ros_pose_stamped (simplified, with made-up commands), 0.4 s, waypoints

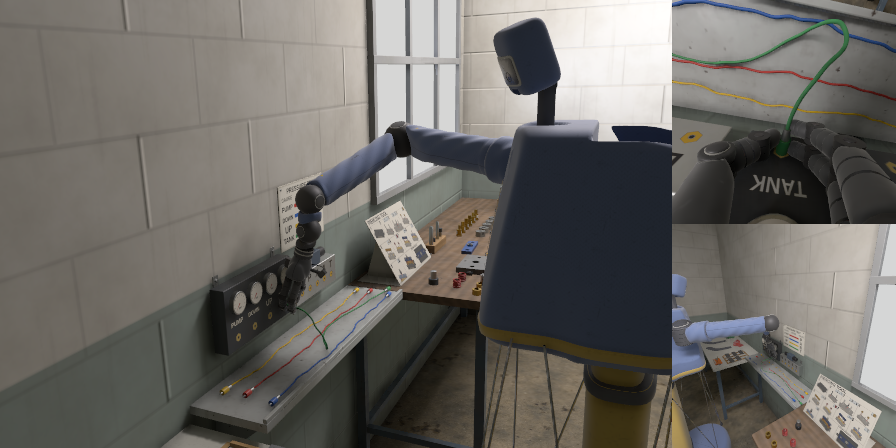R 819 -126 136, 29 0 -96, -10 99 -3, 7, tips 0 -15 176, 15 13 177, -15 15 177. Base. Camera -98 1441 841, 42 -88 -24, -91 -42 -4
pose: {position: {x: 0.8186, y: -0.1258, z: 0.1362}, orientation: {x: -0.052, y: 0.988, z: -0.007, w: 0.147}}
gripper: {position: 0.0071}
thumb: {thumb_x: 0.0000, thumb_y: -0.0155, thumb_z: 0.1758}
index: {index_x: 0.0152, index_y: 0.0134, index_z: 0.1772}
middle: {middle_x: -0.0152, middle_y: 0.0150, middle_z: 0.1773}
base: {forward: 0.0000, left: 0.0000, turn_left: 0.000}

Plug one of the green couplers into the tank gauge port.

pose: {position: {x: 0.8149, y: -0.1242, z: 0.1424}, orientation: {x: -0.053, y: 0.988, z: -0.006, w: 0.147}}
gripper: {position: 0.0198}
thumb: {thumb_x: 0.0000, thumb_y: -0.0224, thumb_z: 0.1769}
index: {index_x: 0.0152, index_y: 0.0214, index_z: 0.1782}
middle: {middle_x: -0.0152, middle_y: 0.0214, middle_z: 0.1784}
base: {forward: -0.0003, left: 0.0000, turn_left: 0.000}
